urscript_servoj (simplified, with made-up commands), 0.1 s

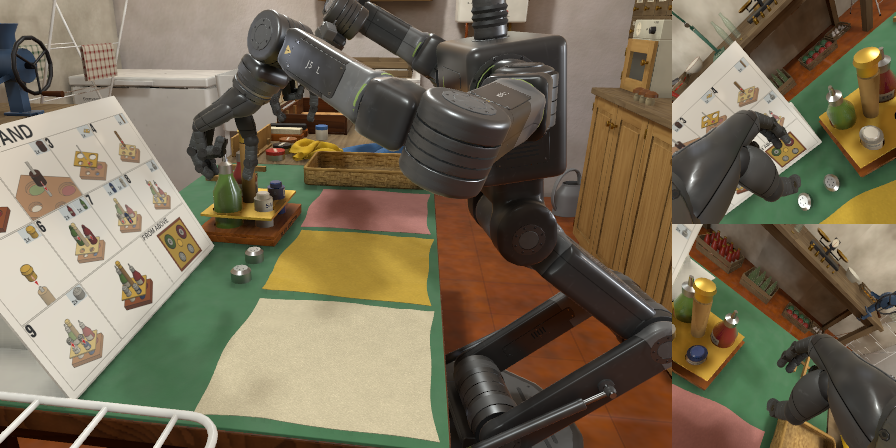R joints 129 32 -96 126 81 -91 102, 420 -80 192, 0 0 -100, 99 -17 0, 46, tips 15 16 124, 24 77 126, 6 77 125, -10 40 66, -22 39 59. L joints 94 62 -68 113 76 -76 36, 513 237 160, -1 -4 -100, -96 28 0, 46, tips 14 -16 124, 24 -77 126, 6 -77 126, -10 -40 66, -21 -39 60. Torso joints 194. Base. Camera 364 1066 385, -2 -93 -36, -100 3 0
right: servoj([2.2594, 0.5580, -1.6795, 2.1966, 1.4205, -1.5915, 1.7864])
right: rq_move(134)
right: set_thumb([0.015, 0.016, 0.124])
right: set_index([0.024, 0.077, 0.126])
right: set_middle([0.006, 0.077, 0.125])
right: set_ring([-0.010, 0.040, 0.066])
right: set_little([-0.022, 0.039, 0.059])
left: servoj([1.6493, 1.0751, -1.1904, 1.9719, 1.3307, -1.3209, 0.6220])
left: rq_move(134)
left: set_thumb([0.014, -0.016, 0.124])
left: set_index([0.024, -0.077, 0.126])
left: set_middle([0.006, -0.077, 0.126])
left: set_ring([-0.010, -0.040, 0.066])
left: set_little([-0.021, -0.039, 0.060])
set_torso([0.194])
set_base([0.000, 0.000, 0.0000])

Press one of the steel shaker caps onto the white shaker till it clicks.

right: rq_move(133)
right: set_index([0.024, 0.076, 0.126])
right: set_ring([-0.010, 0.041, 0.065])
right: set_little([-0.021, 0.040, 0.059])
left: servoj([1.5980, 1.1390, -1.2085, 2.0251, 1.2437, -1.3020, 0.7383])
left: rq_move(133)
left: set_thumb([0.015, -0.017, 0.124])
left: set_middle([0.006, -0.077, 0.125])
set_base([0.000, 0.000, 0.0001])
